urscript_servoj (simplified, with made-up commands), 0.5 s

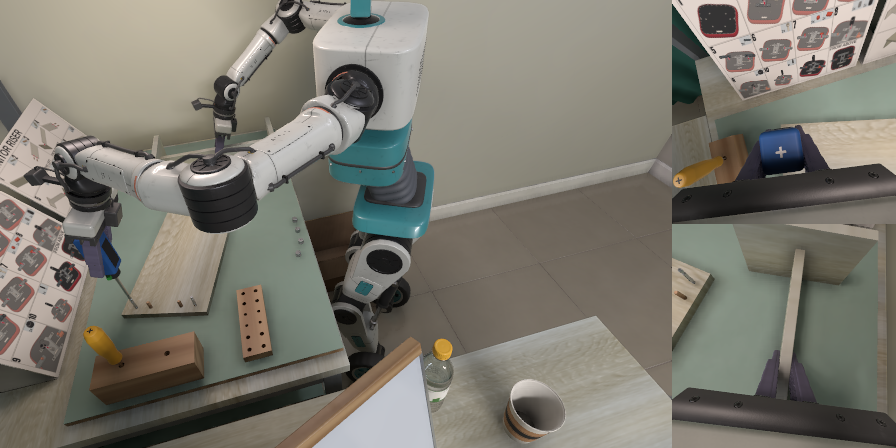R joints 93 20 -127 76 -89 37 30, 596 -105 799, 30 17 -94, 50 -87 0, 16. L joints 111 75 -116 94 83 -70 41, 511 492 955, 29 12 -95, 35 -94 -1, 42. Torso joints 378. Base. Camera -105 863 1534, 20 -69 -69, -97 -25 -4
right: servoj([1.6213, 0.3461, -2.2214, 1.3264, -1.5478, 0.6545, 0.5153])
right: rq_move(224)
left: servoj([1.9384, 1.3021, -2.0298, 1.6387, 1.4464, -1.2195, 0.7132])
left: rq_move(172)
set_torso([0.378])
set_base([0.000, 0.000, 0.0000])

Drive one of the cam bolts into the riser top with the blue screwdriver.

right: servoj([1.6187, 0.3467, -2.2154, 1.3205, -1.5366, 0.6574, 0.5030])
right: rq_move(255)
left: servoj([1.9094, 1.3006, -2.0405, 1.6256, 1.4521, -1.1810, 0.6992])
left: rq_move(191)
